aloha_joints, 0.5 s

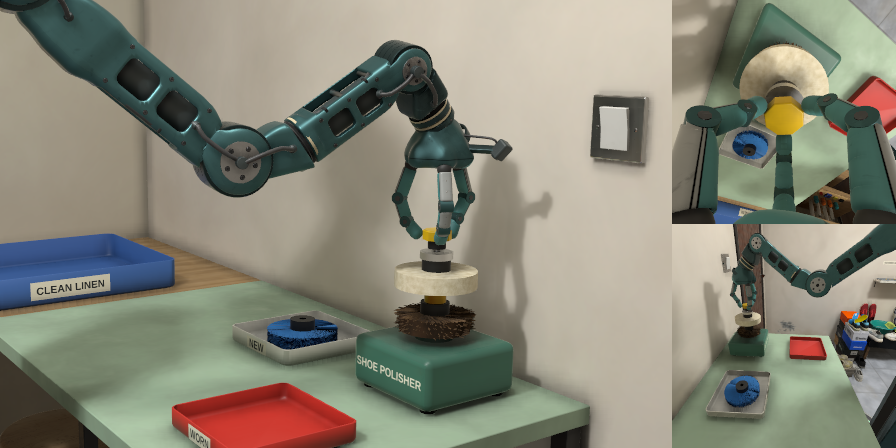R joints -13 42 82 10 -85 167, 620 146 239, 0 0 -100, -87 -48 0, 40, tips 0 -28 153, 25 14 153, -25 14 152. Torso joints 746. Base. Camera 305 -1165 479, 13 98 -17, 99 -13 1
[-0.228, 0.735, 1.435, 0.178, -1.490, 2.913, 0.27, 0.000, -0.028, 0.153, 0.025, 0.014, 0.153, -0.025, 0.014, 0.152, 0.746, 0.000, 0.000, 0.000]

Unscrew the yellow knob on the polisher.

[-0.155, 0.826, 1.242, 0.597, -1.662, 2.256, 0.14, 0.000, -0.009, 0.144, 0.001, 0.000, 0.140, -0.002, 0.001, 0.141, 0.746, 0.000, 0.000, 0.000]
